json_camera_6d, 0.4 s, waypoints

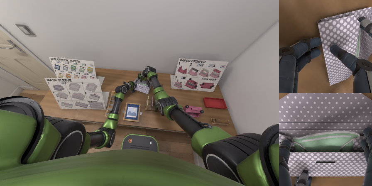R 32 -102 985, 5 42 90, 96 24 -16, 126, tips 0 -74 146, 12 74 147, -12 72 147. L -51 -43 951, 24 17 95, 55 -83 1, 15, tips 0 17 145, 12 -16 147, -12 -16 147. Base. Head 6 60. Camera 826, 0 -50 -87
{"right": {"position": [0.032, -0.102, 0.985], "rotation": [0.288, -0.872, 0.395, 0.956, 0.243, -0.162], "gripper": 0.126, "thumb": [0.000, -0.074, 0.146], "index": [0.012, 0.074, 0.147], "middle": [-0.012, 0.072, 0.147]}, "left": {"position": [-0.051, -0.043, 0.951], "rotation": [-0.798, -0.523, 0.299, 0.551, -0.835, 0.009], "gripper": 0.015, "thumb": [0.000, 0.017, 0.145], "index": [0.012, -0.016, 0.147], "middle": [-0.012, -0.016, 0.147]}, "base": [0.000, 0.000, 0.000], "head": [0.103, 1.048]}

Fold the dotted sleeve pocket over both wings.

{"right": {"position": [0.032, -0.101, 0.987], "rotation": [0.288, -0.872, 0.396, 0.956, 0.242, -0.164], "gripper": 0.126, "thumb": [0.000, -0.074, 0.145], "index": [0.012, 0.074, 0.146], "middle": [-0.012, 0.073, 0.147]}, "left": {"position": [-0.051, -0.043, 0.951], "rotation": [-0.798, -0.523, 0.299, 0.551, -0.834, 0.010], "gripper": 0.015, "thumb": [0.000, 0.016, 0.145], "index": [0.012, -0.015, 0.147], "middle": [-0.012, -0.016, 0.147]}, "base": [0.000, 0.000, 0.000], "head": [0.102, 1.048]}
